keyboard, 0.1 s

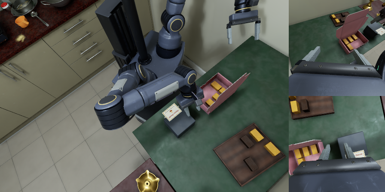R 93 790 278, 17 93 -33, -89 0 -45, 45. L 360 706 596, 4 64 -77, -100 0 -5, 110. Base. Camera 931, -16 89 42, 98 18 0

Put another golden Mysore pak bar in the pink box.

R> d6 r2 s24 i1 q1
